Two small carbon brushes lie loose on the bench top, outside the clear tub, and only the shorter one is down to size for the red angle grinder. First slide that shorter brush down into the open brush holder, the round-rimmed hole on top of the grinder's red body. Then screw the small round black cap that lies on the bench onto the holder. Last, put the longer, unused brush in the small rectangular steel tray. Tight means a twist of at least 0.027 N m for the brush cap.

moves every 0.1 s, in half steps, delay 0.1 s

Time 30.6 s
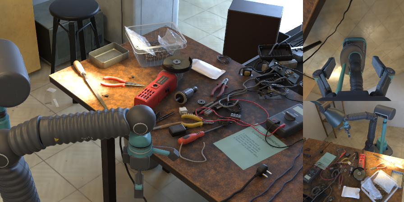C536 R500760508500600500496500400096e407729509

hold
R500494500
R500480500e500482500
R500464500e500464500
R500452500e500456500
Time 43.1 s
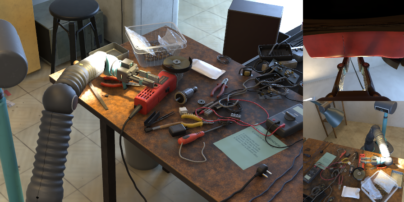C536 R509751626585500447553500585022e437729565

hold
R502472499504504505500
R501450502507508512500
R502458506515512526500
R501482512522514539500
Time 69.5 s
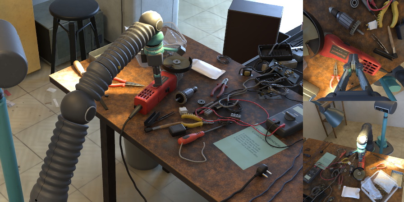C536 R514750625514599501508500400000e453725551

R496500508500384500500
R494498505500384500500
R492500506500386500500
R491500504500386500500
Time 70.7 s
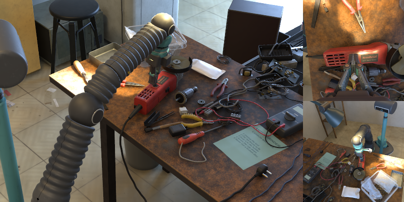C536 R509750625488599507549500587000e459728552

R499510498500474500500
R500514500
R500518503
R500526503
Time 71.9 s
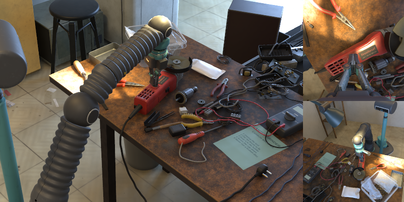C536 R510751626495599513589498545000e456725549

R512534509500588503500
R512534509500588503500
R512534506501588502500
R512534506500588503500
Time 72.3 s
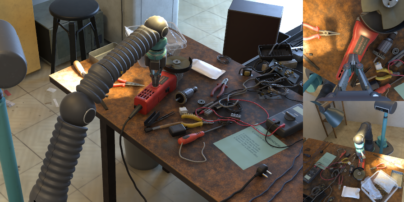C536 R512751627503599513598499483000e454724547

R512534503501590502500
R512534503501590502500
R511534502501588502500
R510534500498588501500
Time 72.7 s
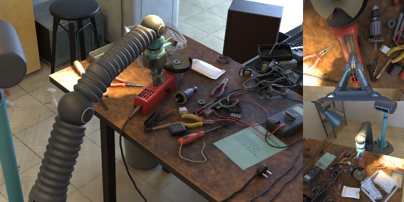C536 R513751626510599510568500427000e452723547

R510534500498588501500
R509534498500588500500
R508534497500588500500
R508534497500590500500
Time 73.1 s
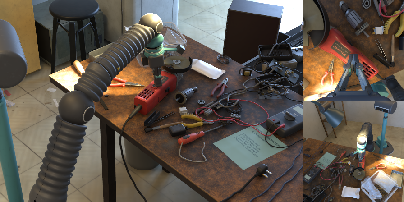C536 R514751624514599501504501400000e452724549

R505534496498590501500
R505534496498588501500
R502534496497588500500
R500534497497590500500
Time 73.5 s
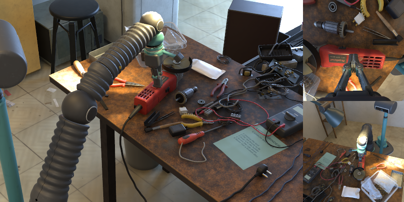C536 R514751623512599495450501413000e454726552

R500532497496584501500
R499522498497552502500
R500510500497520500500
R500500500497506500500
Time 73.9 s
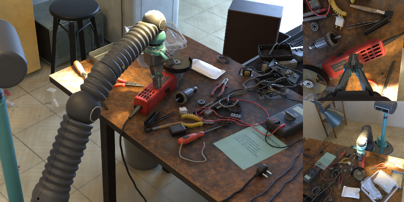C536 R513751622508599490416501445000e456729555

R499492498
R499492498
hold
R500500500
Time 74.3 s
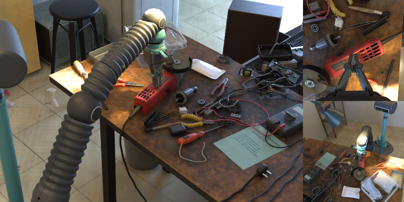C536 R513750622507599488416500446000e457729556

hold
R500500500500492500500
R504500502500458500500
R506500505500422500500
R505500506500404500500
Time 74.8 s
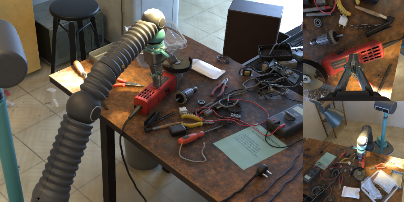C536 R513750622510599490429500430000e456729555

R503500508500400500500
R502498509502400499500
R502500509500400500500
R499500506500398500500
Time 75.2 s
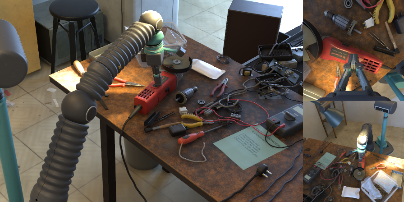C536 R514750624514599499495500400000e453726551

R498502507500398500500
R495498506500400500500
R495500506500400500500
R495502506500400500500
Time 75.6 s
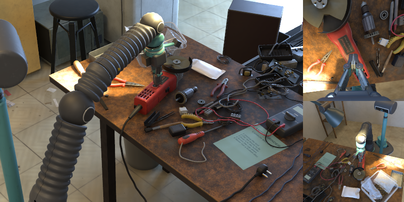C536 R513750626510599510571500430000e452724547

R494500505500406500500
R497504502500440500500
R498510501
R500516500
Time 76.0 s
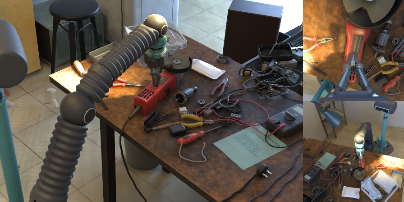C536 R512751627504599513595500468000e453724547

R501518502
R504526505
R505532506498506501500
R508534504498536501500
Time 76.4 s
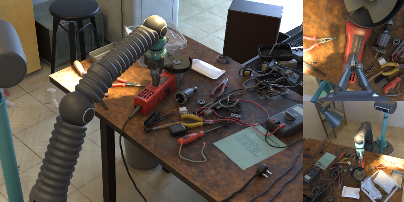C536 R512751627505599513595500468000e453723547

R510534503500568503500
R511534502501584502500
R510534500500588500500
R509534498498588501500
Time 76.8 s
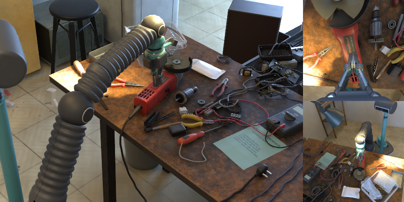C536 R513751626511599510569500428000e452723547

R508534497498588501500
R508534497498590501500
R506534495498590501500
R506534495498588501500
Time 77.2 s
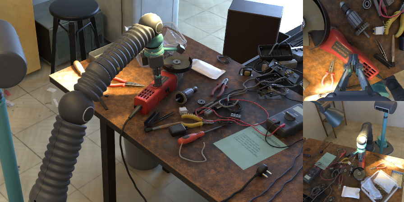C536 R514751625514599502511501401000e452724549

R505534494498588501500
R505534494498588501500
R504534495496590501500
R501534494496590501500
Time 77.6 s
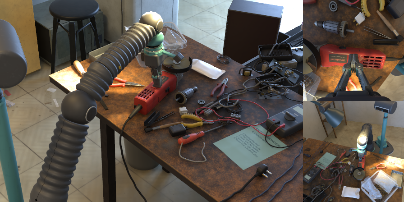C536 R514751623512599495450502413000e454726552

R499532496496584501500
R500522497496554501500
R502510499
R502500499
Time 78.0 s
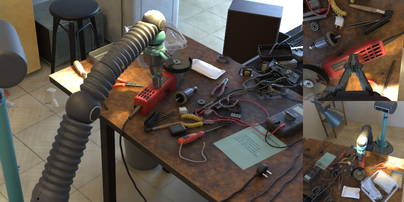C536 R513751622508599489416500445000e456729555

R500492497
R499490498
hold
R500500500
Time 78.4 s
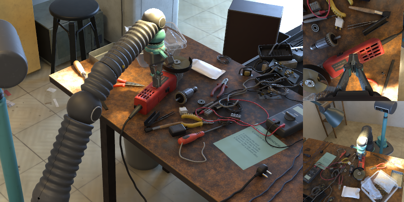C536 R513750622508599488416500446000e457729556

hold
R502500499500494500500
R504500502500454500500
R506500505500412500500
R503500508500392500500
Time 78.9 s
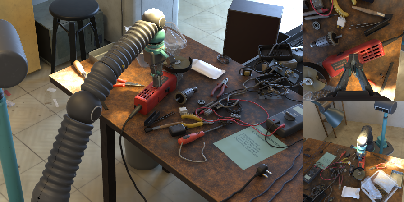C536 R513750622510599490431500428000e455728554

R503500508500388500500
R502500509500388500500
R502500509500388500500
R497500510500386500500
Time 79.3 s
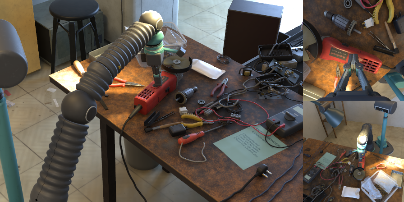C536 R514750624514599501506500400000e453725550

R496500508500386500500
R495498506500388500500
R494500505500396500500
R495506504500434500500
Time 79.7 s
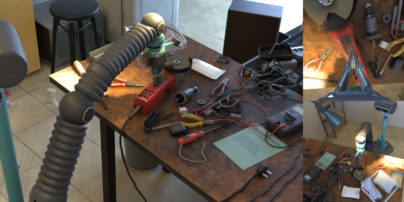C536 R513750626510599510572500430000e453724548

R498512501500476500500
R501516502
R502518503
R504528505
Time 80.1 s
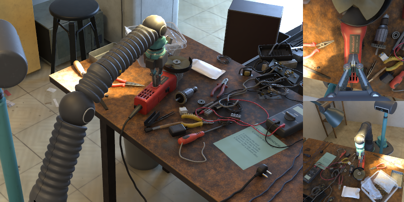C536 R513751627507599512589500454000e453723547

R505536506500506500500
R508538504498534501500
R510538503500564503500
R511538502500578503500
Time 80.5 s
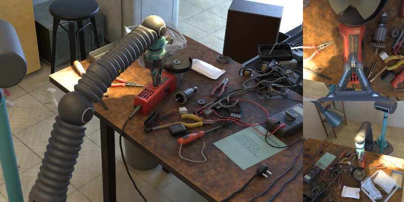C536 R513751626508599512584500446000e452723547

R510538500498582501500
R510538500498582501500
R509538498498582501500
R508538497498584501500
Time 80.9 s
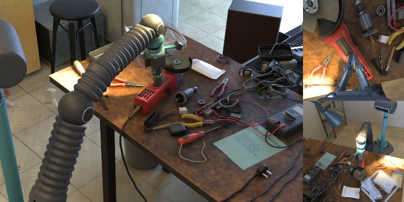C536 R514751625513599506541501409000e452724548

R508538497497584500500
R506538495497582500500
R505538496497582500500
R505538496496584501500
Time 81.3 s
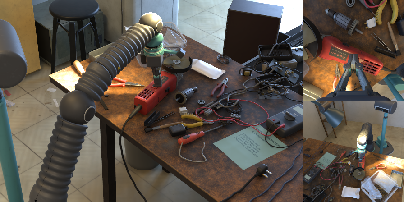C536 R514751624514599499482502402000e453725550

R504538495497584502500
R502538496496582501500
R500534497496578501500
R500524497496550501500
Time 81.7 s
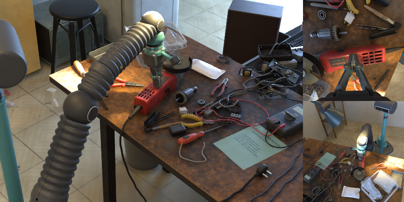C536 R513751623509599492425502434000e456728554

R502512499496520501500
R502500499
R500492497
R499490498
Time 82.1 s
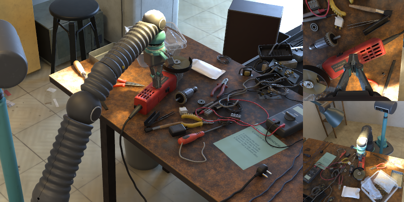C536 R513751622507599489416500446000e457729556

hold
R500500500
hold
R500500500500494500500
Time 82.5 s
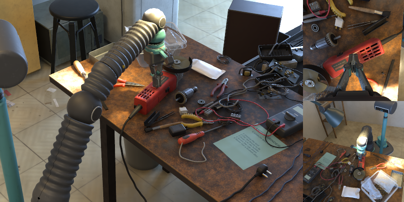C536 R513750622507599488416500446000e457729556

R502500503499458498500
R504500505498420497500
R505500506498402497500
R503500508498400497500
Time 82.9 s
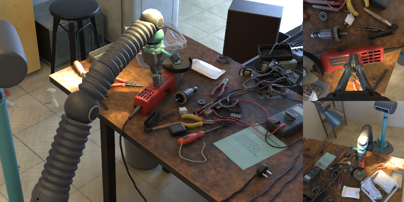C536 R513750623513599491443500418000e455728555

R500500507498398494500
R498498507501398494500
R496498505502398496500
R496500505502400496500
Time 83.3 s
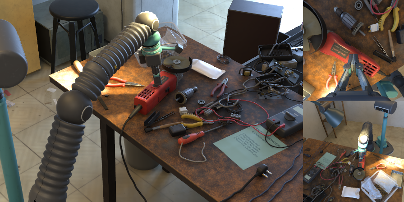C536 R513750625518598505524500403000e450722547

R496500505504400495500
R495500504504398495500
R494500502502398496500
R494500502503406498500
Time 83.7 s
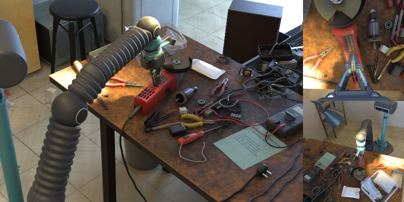C536 R512750626514597518579500438000e448720542

R498504501503440498500
R500510500502478499500
R501516502
R502520503
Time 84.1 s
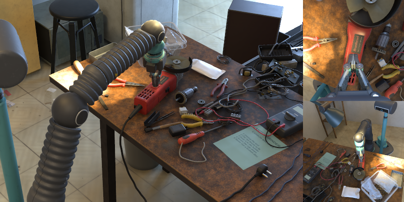C536 R512751626508597523595500470000e449720540

R505530506
R506540508498506501500
R509540508498532501500
R510540507500560503500
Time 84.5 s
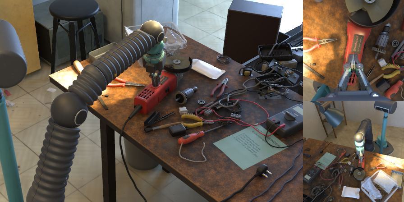C536 R512751626509597523594499466000e448719540

R511540504500574503500
R511540504500578503500
R510540503500578503500
R508542501498578504500
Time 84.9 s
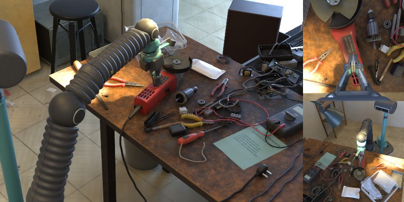C536 R513751625520597515559500419000e447720541

R508540501497578502500
R507540500497578502500
R506540501498578501500
R506540501498578501500
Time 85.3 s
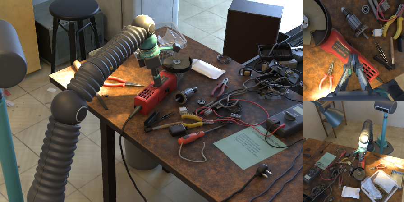C536 R514751624525597502506501400000e448722546

R504540499498578501500
R504540499498580501500
R503540500498580501500
R503540500497578502500
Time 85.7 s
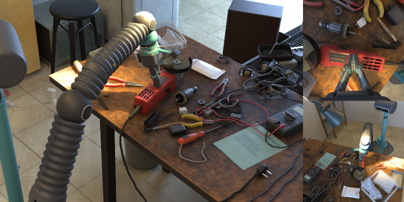C536 R513751623522597491457501410000e450724551

R501540502497578502500
R500538500496574501500
R500526500496548501500
R501512502
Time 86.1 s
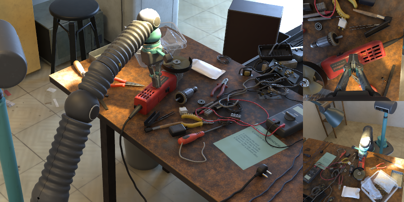C536 R513751623513597481417501445000e456730559

R500502503
R498492501
R498492501
hold
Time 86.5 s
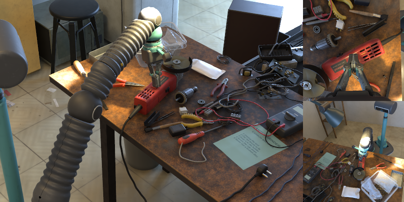C536 R512750623513597480416500446000e457732560

R500500500
hold
R500500500502496496500
R501498502509476483500
R502494506517456467500
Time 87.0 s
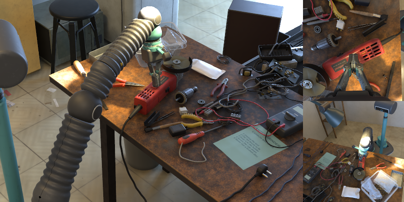C536 R513750623516597481418503443000e453728557

R499492508521446459500
R497496510522446460500
R496500505515466473500
R498506501507486490500
